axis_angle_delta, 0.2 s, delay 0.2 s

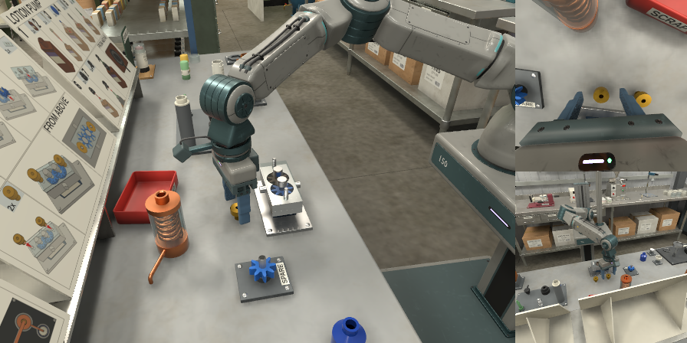R 669 45 833, 0 0 -100, 28 -96 0, 68. Base. Camera 681 594 1296, -8 -81 -57, -99 13 -4

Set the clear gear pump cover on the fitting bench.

position: -0.7 -0.2 6.6; rotation: 0.26 -0.95 -0.17 8.3
base: 0.0 0.0 0.0
